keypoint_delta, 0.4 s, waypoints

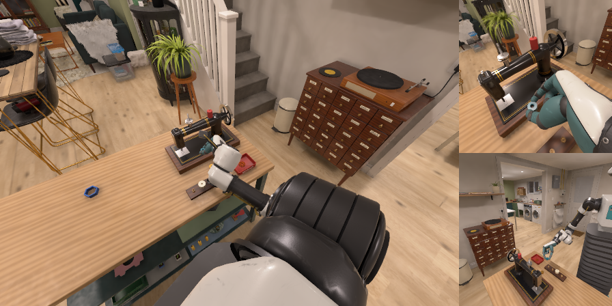R -108 556 505, -67 70 25, 35 0 94, 8, tips 15 29 124, 16 59 125, 7 45 67, -10 41 59, -21 40 54. Base. Head -49 49. Camera 732, 0 75 66, 100 0 0

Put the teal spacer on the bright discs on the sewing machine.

R443397591514500536515500518t501506499i501494498m500500500r500500500l500500500 B500500500
